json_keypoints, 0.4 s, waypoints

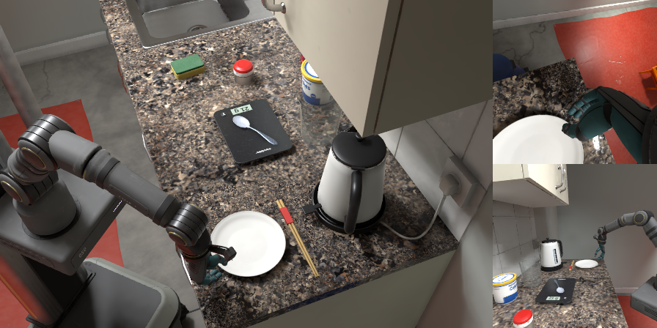R 552 6 53, 27 62 -74, -30 -68 -67, 19, tips 12 25 104, 18 54 105, 4 58 105. Camera 873 -454 1055, -30 58 -76, 91 42 -4
{"arm": {"points": [520.4, -68.9, 141.7, 558.1, 18.6, 66.2, 546.6, -7.6, 40.1], "thumb": [12.5, 24.8, 103.9], "index": [17.8, 54.2, 104.8], "middle": [3.6, 58.1, 105.0]}}

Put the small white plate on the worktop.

{"arm": {"points": [519.9, -70.9, 159.6, 557.3, 16.3, 83.7, 546.0, -9.2, 58.2], "thumb": [12.5, 24.5, 104.0], "index": [17.3, 53.5, 104.9], "middle": [3.5, 54.9, 105.1]}}
